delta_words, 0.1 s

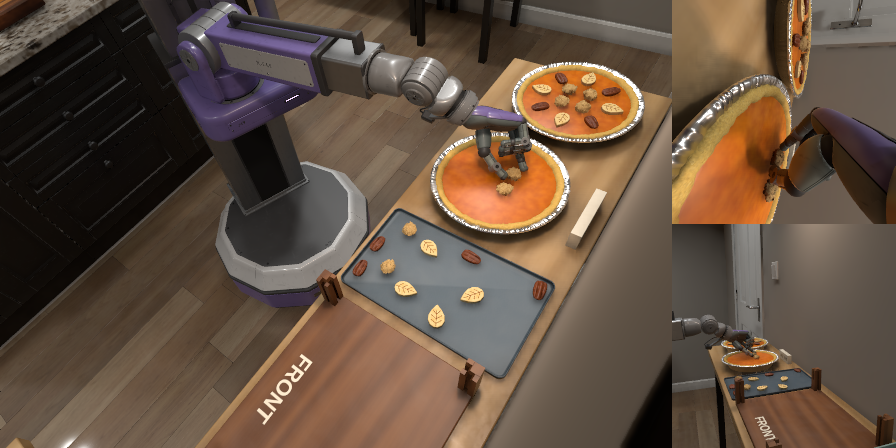R 221 657 566, 23 66 -72, 95 0 31, 9, tips 15 27 122, 15 68 123, 6 34 81, -8 30 74, -18 31 66. Base. Camera 1543, -14 80 58, 99 17 0

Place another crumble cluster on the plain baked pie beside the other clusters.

R left 3 up 14 near 2 cw 1 open 6t500495500i500505500m500501502r500500501l500500501 B500500500
